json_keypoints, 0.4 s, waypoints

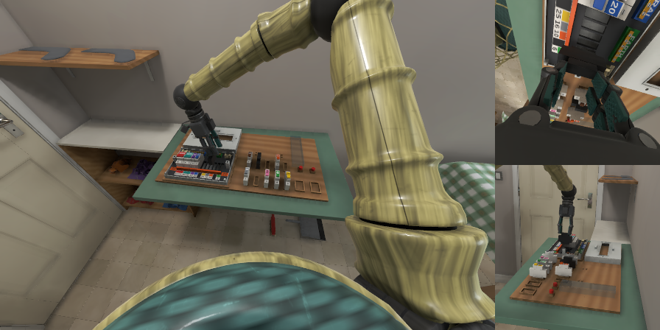R 707 12 157, -10 -27 -96, 94 -35 -1, 44. Base. Head -12 46. Camera 129 -17 628, 68 -14 -72, -21 -98 0
{"arm": {"points": [719.6, 43.4, 271.9, 677.2, 22.5, 157.0, 736.9, 0.5, 156.6]}, "base": [0.0, 0.0, 0.000], "head": [-0.209, 0.802]}

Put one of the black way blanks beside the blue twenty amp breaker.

{"arm": {"points": [743.8, 88.2, 242.6, 706.7, 66.0, 127.4, 757.5, 47.4, 127.4]}, "base": [0.1, 0.0, 0.000]}
